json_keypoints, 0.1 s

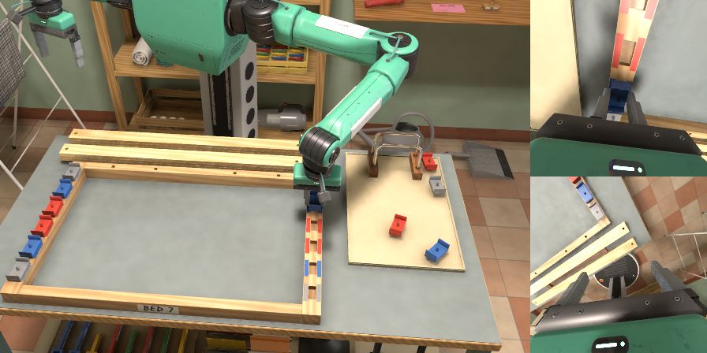R 487 -120 321, 0 0 -100, 0 -100 0, 110. L 423 577 61, -20 -8 -98, 38 -92 0, 29. Base. Camera 1377 936 1012, -67 -35 -65, -46 89 0
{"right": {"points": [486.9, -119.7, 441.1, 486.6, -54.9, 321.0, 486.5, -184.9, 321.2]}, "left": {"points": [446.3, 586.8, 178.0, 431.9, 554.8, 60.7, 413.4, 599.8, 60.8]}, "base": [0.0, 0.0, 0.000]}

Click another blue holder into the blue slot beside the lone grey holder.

{"right": {"points": [486.4, -120.3, 441.3, 486.0, -55.4, 321.2, 485.9, -185.4, 321.4]}, "left": {"points": [445.3, 586.6, 167.2, 429.2, 558.9, 49.9, 414.3, 595.2, 50.0]}, "base": [0.0, 0.1, 0.000]}
